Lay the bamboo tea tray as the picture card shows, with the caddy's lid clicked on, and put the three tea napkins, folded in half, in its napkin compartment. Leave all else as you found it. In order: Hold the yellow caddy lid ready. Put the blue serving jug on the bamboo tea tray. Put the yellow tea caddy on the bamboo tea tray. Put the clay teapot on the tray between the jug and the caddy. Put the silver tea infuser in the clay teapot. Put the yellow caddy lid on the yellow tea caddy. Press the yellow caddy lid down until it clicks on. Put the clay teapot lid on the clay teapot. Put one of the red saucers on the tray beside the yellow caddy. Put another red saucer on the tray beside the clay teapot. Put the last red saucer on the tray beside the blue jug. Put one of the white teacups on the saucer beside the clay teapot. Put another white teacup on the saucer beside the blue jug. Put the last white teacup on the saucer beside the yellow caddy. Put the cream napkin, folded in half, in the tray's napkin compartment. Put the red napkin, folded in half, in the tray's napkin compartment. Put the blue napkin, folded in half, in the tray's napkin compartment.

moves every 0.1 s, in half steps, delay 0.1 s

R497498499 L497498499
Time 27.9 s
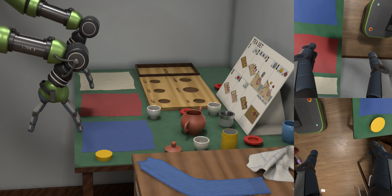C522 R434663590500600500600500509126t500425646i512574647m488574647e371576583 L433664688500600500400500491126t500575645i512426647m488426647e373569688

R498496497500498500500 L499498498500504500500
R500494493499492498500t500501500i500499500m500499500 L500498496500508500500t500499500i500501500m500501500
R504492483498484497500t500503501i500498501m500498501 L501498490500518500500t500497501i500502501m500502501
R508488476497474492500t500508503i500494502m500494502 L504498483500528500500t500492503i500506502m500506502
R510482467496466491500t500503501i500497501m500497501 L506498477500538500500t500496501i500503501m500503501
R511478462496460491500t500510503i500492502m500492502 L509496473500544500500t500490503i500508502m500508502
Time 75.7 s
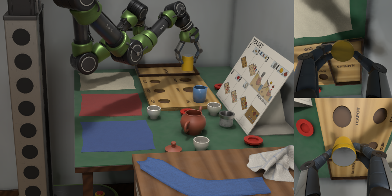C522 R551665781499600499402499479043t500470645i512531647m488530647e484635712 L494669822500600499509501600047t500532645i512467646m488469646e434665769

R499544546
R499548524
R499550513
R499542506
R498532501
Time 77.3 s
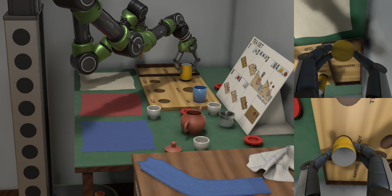C522 R551680792500600500404500474043t500470645i512531647m488530647e484630717 L494669822500600499509501600047t500532645i512467646m488469646e434665769

R496512498
R498512497
R498512497
R499508498
R499506498
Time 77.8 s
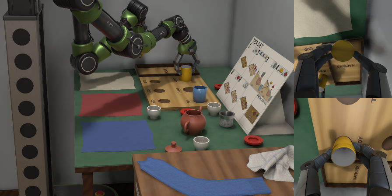C522 R551682792500600500404500473044t500469645i512531647m488530647e484631717 L494669822500600499509501600047t500532645i512467646m488469646e434665769

hold
hold
hold
Rt500507499i500493499m500493499
Rt500501500i500500501m500500501
Rt500499500i500502500m500502500
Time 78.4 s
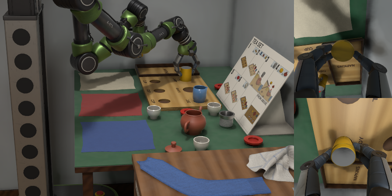C522 R551683792500600500404500473044t500469645i512531647m488530647e484631717 L494669822500600499509501600047t500532645i512467646m488469646e434665769

Rt500498500i500503500m500503500
Rt500497500i500504500m500504500
Rt500492500i500507500m500508500
Rt500492500
hold
Rt500498500
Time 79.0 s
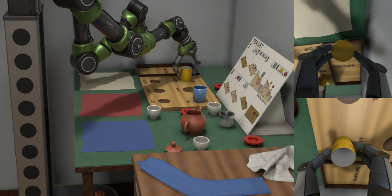C522 R551683792500600500404500474061t500460645i512538647m488539647e484631717 L494669822500600499509501600047t500532645i512467646m488469646e434665769

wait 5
R498498497
R498498494
hold
hold
R499498498
hold
hold
R499486498
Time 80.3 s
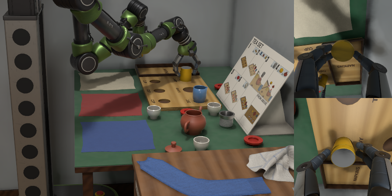C522 R551683792500600500404500474063t500459645i512539647m488540647e484631717 L494669822500600499509501600047t500532645i512467646m488469646e434665769

R498474497t500499500i500501500
R499452498
R498436497t500498500i500502500m500502500
R497428488500502500500t500499500
R493430471500504500500t500497500i500504500m500504500
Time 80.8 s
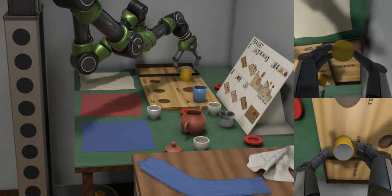C522 R551676792500600500404500474065t500458645i512540647m488540647e484631717 L494669822500600499509501600047t500532645i512467646m488469646e434665769

R489438438500510500500
R487446406500514500500t500496500i500504500m500504500
R484456379498518501500i500503500
R484468368498520501500t500496500i500504500m500504500
R485478367498520501500t500496500
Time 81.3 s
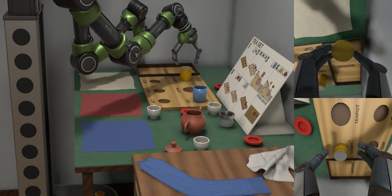C522 R549665777501600501402501481074t500454645i512545647m488545647e482638711 L494669822500600499509501600047t500532645i512467646m488469646e434665769

R487486370498520501500t500496500i500504500m500504500
R491490372498520501500t500496500i500504500m500504500
R492492374498520501500t500496500i500505500m500505500
R494492373498520501500
R493492371498520501500t500496500i500504499m500505499
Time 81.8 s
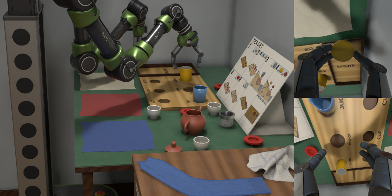C522 R548662752500600501400500495086t500448646i512551647m488551647e478648697 L494669822500600499509501600047t500532645i512467646m488469646e434665769

R493494371498520501500
R493494371498522501500t500496500i500504500m500504500
R496496372498522501500t500497500
R496496372498522501500t500496500i500504500m500503500
R496496372500520500500m500502500
